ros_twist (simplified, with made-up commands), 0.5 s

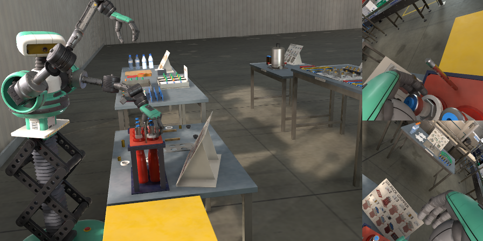R 503 -31 694, 6 1 -100, 96 27 6, 38, tips 15 20 124, 21 74 125, 4 73 125, -13 74 122, -28 76 109. L 608 -136 261, 0 0 -100, -89 46 0, 52, tips 16 -13 125, 24 -81 126, 6 -79 125, -10 -43 56, -22 -42 51. Base. Camera 1000 -1754 799, -15 95 -28, 99 14 -5

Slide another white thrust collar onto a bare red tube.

right_twist: {linear: {x: 0.000, y: 0.000, z: 0.000}, angular: {x: 0.00, y: 0.00, z: 0.00}}
right_gripper: {position: 0.038}
right_thumb: {thumb_x: 0.000, thumb_y: 0.000, thumb_z: 0.000}
right_index: {index_x: 0.000, index_y: 0.000, index_z: 0.000}
right_middle: {middle_x: 0.000, middle_y: 0.000, middle_z: 0.000}
right_ring: {ring_x: 0.000, ring_y: 0.000, ring_z: 0.000}
right_little: {little_x: 0.000, little_y: 0.000, little_z: 0.000}
left_twist: {linear: {x: 0.000, y: 0.002, z: 0.029}, angular: {x: 0.00, y: 0.00, z: 0.00}}
left_gripper: {position: 0.059}
left_thumb: {thumb_x: -0.001, thumb_y: 0.003, thumb_z: 0.000}
left_index: {index_x: 0.000, index_y: -0.003, index_z: 0.000}
left_middle: {middle_x: 0.000, middle_y: -0.003, middle_z: 0.001}
left_ring: {ring_x: 0.000, ring_y: 0.003, ring_z: 0.012}
left_little: {little_x: 0.000, little_y: 0.002, little_z: 0.011}
cmd_vel: {linear: {x: 0.000, y: 0.000}, angular: {z: 0.000}}
